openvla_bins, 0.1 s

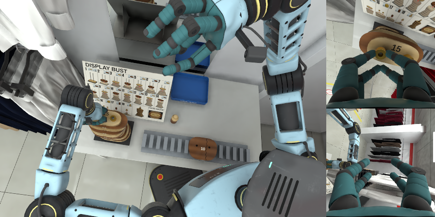R -1 -90 287, -88 48 1, -14 -23 -96, 44, tips 19 -30 131, 19 30 131, -19 30 131, -19 -30 131. L -270 42 738, -10 33 94, 98 -11 15, 17, tips 19 16 130, 19 -17 130, -19 -5 126, -19 5 127. Base. Camera 1006, 9 -33 -94

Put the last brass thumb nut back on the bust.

128 128 128 128 128 128 103 128 128 128 128 128 128 128 128 128 128 128 128 125 127 128 124 143 168 5 128 128 128 128 128 128 128 128 128 128 128 128 128 128 128
